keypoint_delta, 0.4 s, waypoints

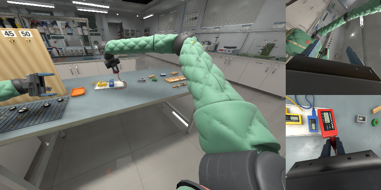R -223 247 807, 16 88 44, 85 -35 40, 18. L -459 205 441, 99 -12 -12, -6 -90 44, 90. Camera 418, 0 51 86, 100 -1 0

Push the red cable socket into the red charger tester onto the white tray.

R496594527522477536493487516 L500499499502501500501501500
